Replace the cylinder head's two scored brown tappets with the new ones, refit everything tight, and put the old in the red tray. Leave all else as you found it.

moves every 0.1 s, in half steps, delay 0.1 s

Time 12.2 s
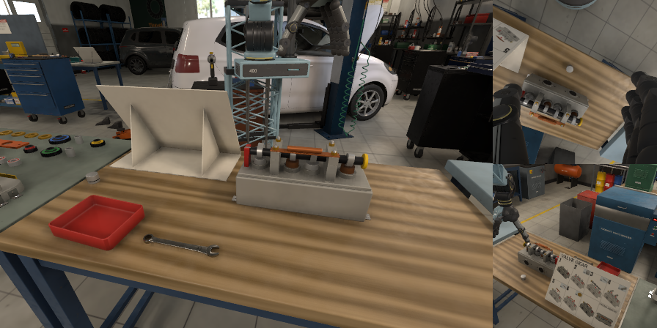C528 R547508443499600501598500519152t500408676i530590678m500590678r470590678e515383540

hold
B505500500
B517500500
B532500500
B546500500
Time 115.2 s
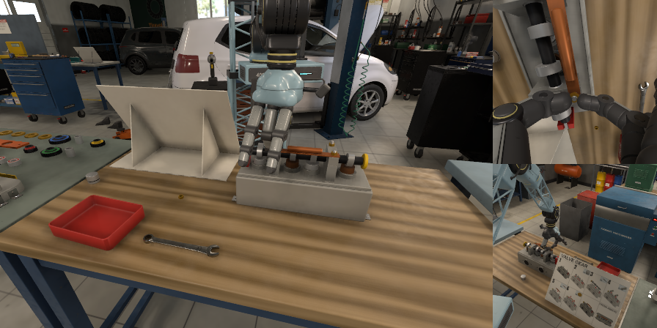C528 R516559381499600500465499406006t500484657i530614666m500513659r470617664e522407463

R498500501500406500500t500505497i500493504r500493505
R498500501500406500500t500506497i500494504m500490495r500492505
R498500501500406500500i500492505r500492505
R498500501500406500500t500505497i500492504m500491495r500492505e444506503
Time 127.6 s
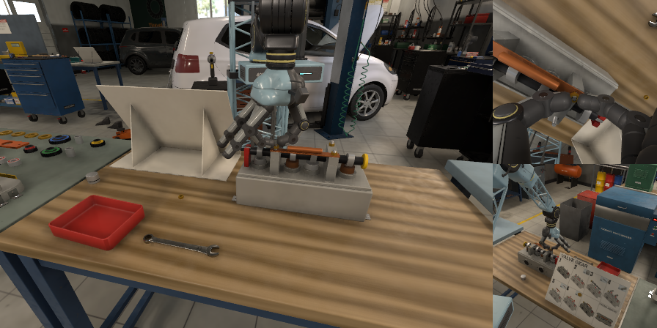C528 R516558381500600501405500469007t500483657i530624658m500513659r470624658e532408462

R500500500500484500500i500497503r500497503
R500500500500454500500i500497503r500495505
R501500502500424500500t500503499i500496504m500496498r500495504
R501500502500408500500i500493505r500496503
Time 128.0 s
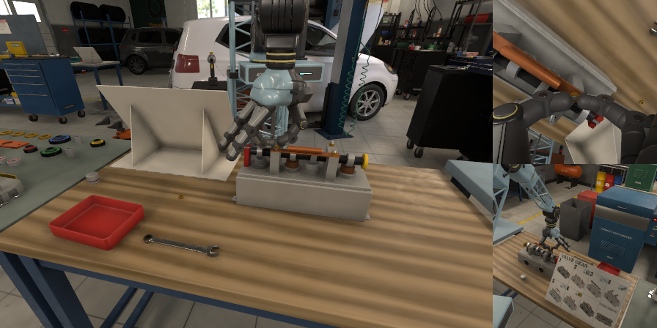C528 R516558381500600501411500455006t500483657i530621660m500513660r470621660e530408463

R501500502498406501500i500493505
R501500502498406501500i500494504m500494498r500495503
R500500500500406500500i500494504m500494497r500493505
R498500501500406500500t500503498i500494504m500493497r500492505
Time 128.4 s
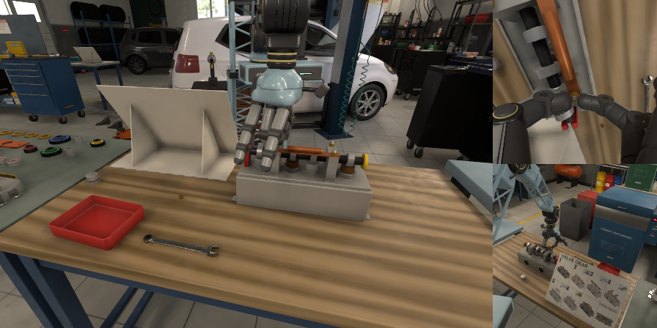C528 R516558381499600500450499414006t500484658i530614665m500513660r470617663e522407463

R498500501500406500500t500504498i500493505m500492496r500492505
R498500501500406500500i500492505r500492505
R498500501500406500500i500492505r500492505
R498500501500406500500i500493504r500492505
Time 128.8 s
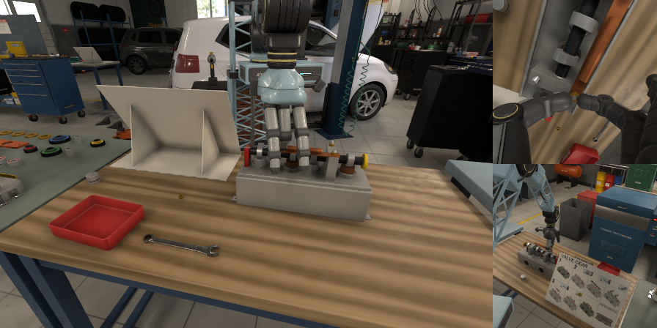C528 R516558381499600500523500403006t500484658i530606671m500513660r470606670e513407463

R498500501500412500500i500494503r500493503
R498500501500442500500m500493497r500495502
Ri500497501r500496501
Rt500503498i500497501r500498501
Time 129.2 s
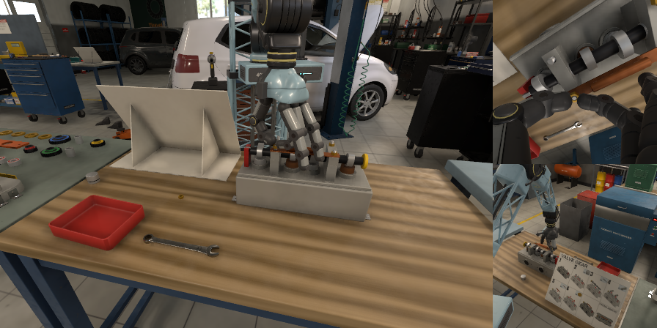C528 R516558381499600500573500432006t500484658i530598675m500513660r470597675e505408464

hold
Rt500502499m500495498
Rt500501499i500501500m500498499
Rt500499500m500501500
R498500501500508500500
R500500500500520500500t500498500m500501500
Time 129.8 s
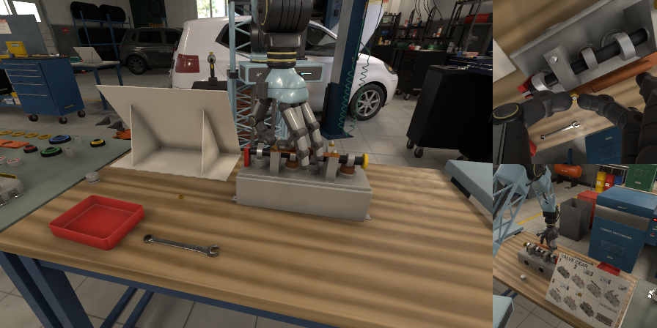C528 R516558381499600499574500433006t500484658i530596676m500514660r470595676e505408464

R500502500500548500500t500498500m500501500
R500502500500576500500t500497500m500503500
R500500500500592500500
R500500500500594500500e537496500
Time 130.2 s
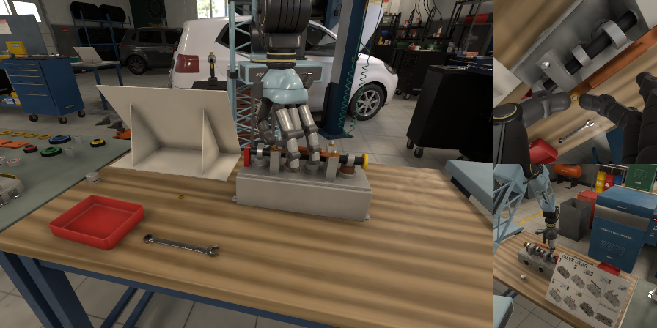C528 R516559381499600500549500413010t500482658i530596676m500516660r470595676e509408464

R500498500500594500500i500509495r500510495
R500500500502594499500i500517490r500518490
R502500499502594499500i500520487r500520488
R500500500500594500500i500516489r500517488
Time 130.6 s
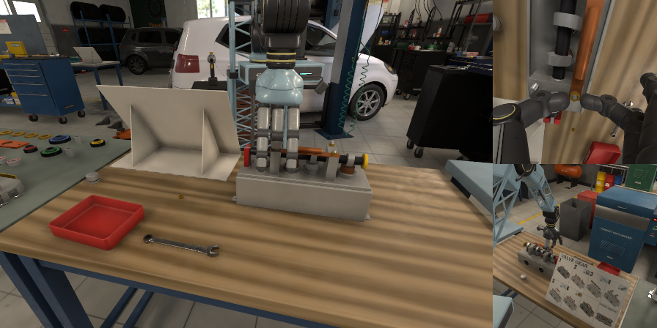C528 R516558381499600500484500401013t500481657i530604672m500517660r470604672e517407463

R500500500500594500500i500512491r500512491
R500498500500594500500i500508494r500508493
R500500500500594500500r500505496
R500500500500588500500i500502498
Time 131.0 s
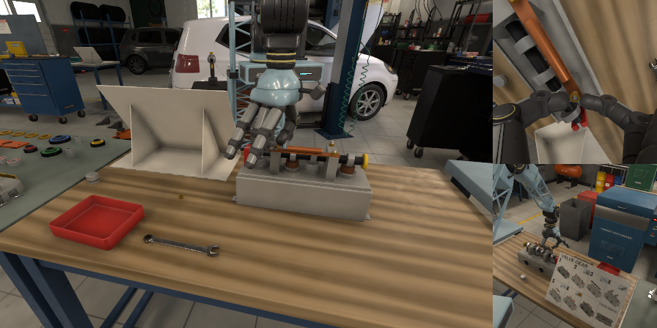C528 R516558381500600501425500433013t500481658i530623659m500517660r470622659e526408463

R500500500500556500500
hold
R500502500500502500500i500503497
hold
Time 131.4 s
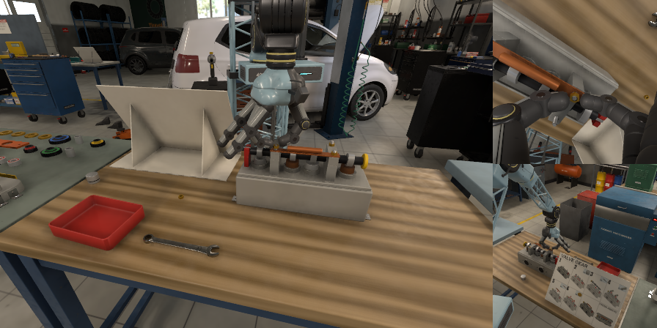C528 R516558381500600501405500470013t500481658i530622660m500517660r470625657e532408463

Rt500502500i500503497m500498500
Rt500505500m500495500
R498498501500498500500t500503499i500502498m500495498r500498501
Rt500500501i500504497m500499500r500500499
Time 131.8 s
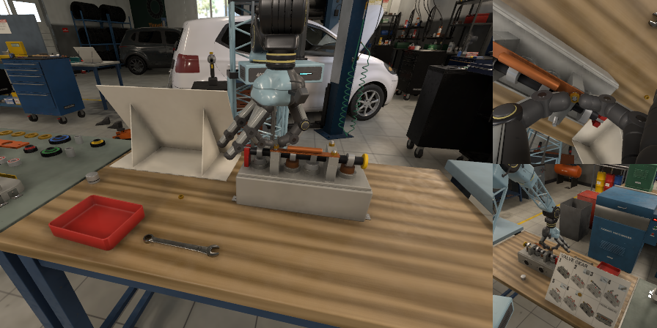C528 R516559381500600501405500470008t500483658i530621660m500515660r470624657e532408462

R500500500500498500500t500500499m500498499r500501499
R500502500500494500500t500502499i500501499m500495498r500498502
R500500500500484500500i500497503m500496498
R500500500500456500500i500495505r500494505
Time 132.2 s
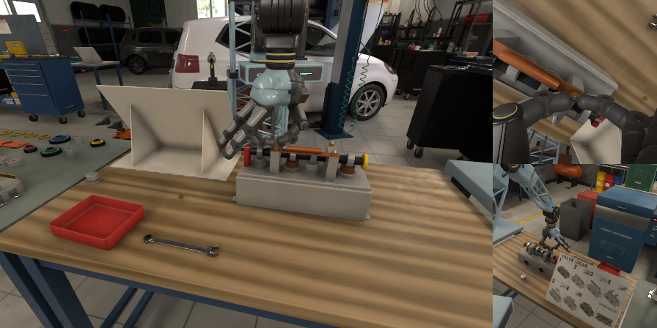C528 R516558381500600501405500468006t500483657i530623658m500513659r470624657e531408463

R500500500498426501500i500496503m500496499r500494505
R500500500498408501500t500503499i500497502m500495498r500493505
R501500502500404500500i500496503m500494498r500493505
R501500502500406500500t500504498i500492505m500493497r500493505
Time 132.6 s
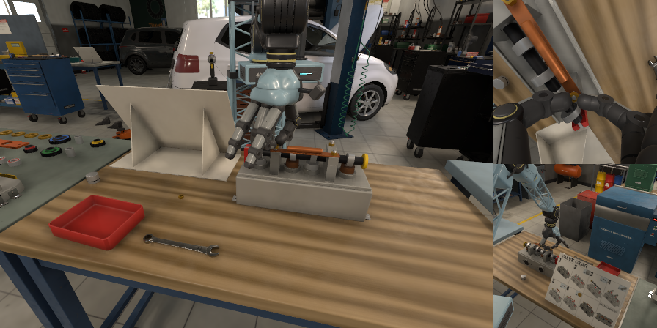C528 R516558381499600500429499429006t500484657i530618663m500513659r470617663e526407463

R501500502500406500500t500504498i500492506r500493504
R501500502500406500500t500505498i500492505m500491496r500492505
R501500502500406500500t500505497i500492505r500492505
R500500500500406500500i500492505r500493504
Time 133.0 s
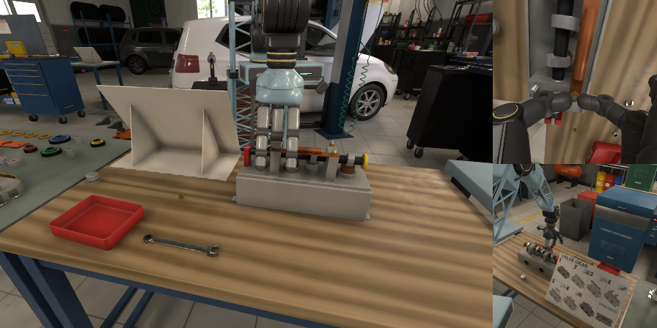C528 R516558381499600500498500400006t500484658i530608669m500513660r470607670e517407463

R500500500500406500500t500504498i500492505m500492496r500492504
R500500503500406500500i500493504r500492504
R500500503497412500500t500503498m500493497
R498500501499444498500
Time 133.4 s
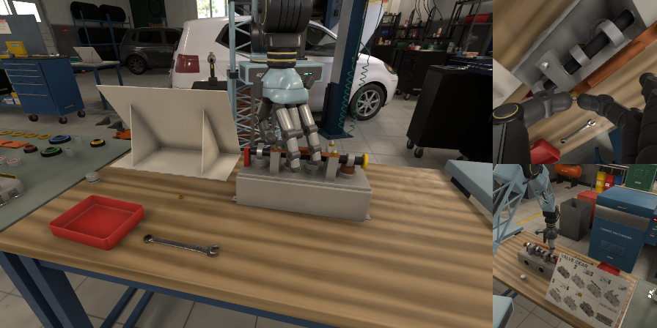C528 R516558381499600500561500421006t500484658i530599675m500513660r470597675e508408464

R498500501500478500500i500498501r500498501
Rm500494497
hold
Rt500502499m500495498
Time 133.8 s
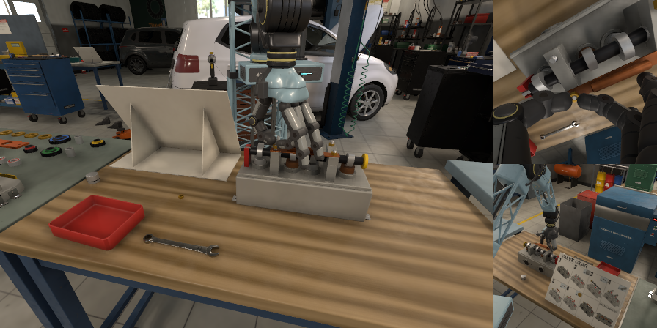C528 R516558381499600499574500433006t500484657i530597676m500513660r470595676e505408464

Rt500501499m500498499
R498502501500504500500t500499500i500501500m500501500
R498502501500508500500
R500500500500518500500t500498500m500501500
R500500500500546500500t500498500i500499500m500501500
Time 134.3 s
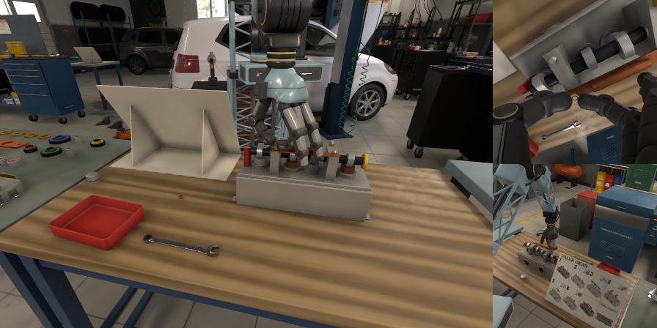C528 R516558381499600499572500431007t500484657i530598676m500514660r470595676e505408464

R500500500502576499500t500497500m500503500
R501500502502592499500t500498500e537496497
R500500500500594500500
R500500500500594500500i500511494r500511494
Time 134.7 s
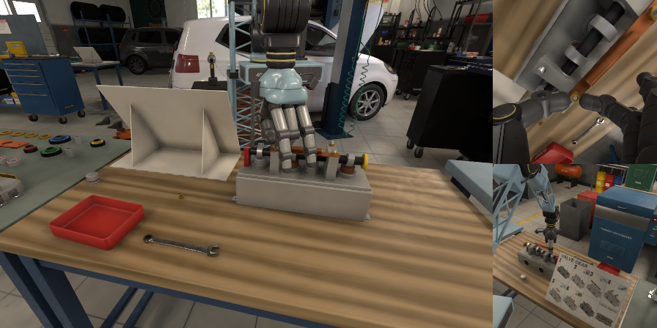C528 R516558381500600500533500406012t500481657i530597676m500517660r470595676e511408464

R500500500500594500500i500517490r500517491
R500500500500594500500i500520487r500517490
R500500500500594500500i500514490r500515490
R500500500502594499500i500511491r500513490
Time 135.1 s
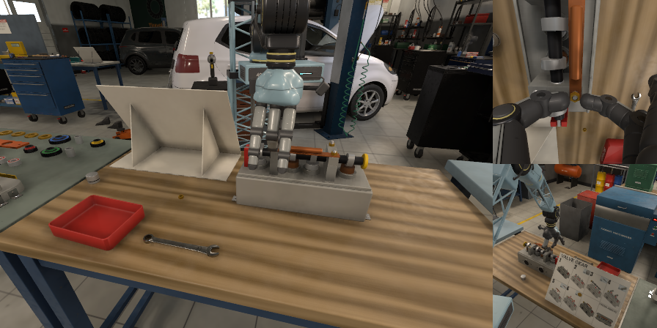C528 R516558381499600500467500406013t500481657i530613667m500517660r470610668e520407463

R500500500502594499500r500510492
R499500498500594500500i500504496r500506495
R502500499500588500500i500502498r500503497
R500500500500556500500
